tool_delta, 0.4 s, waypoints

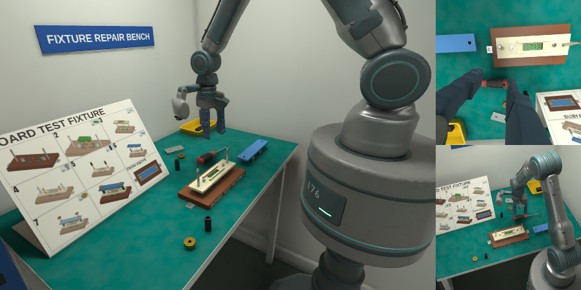R -36 340 794, 0 100 -1, -79 0 -61, 48. Base. Camera 483, 0 43 90, 100 0 0

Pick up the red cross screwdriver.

R449486510500500592500 B500500500
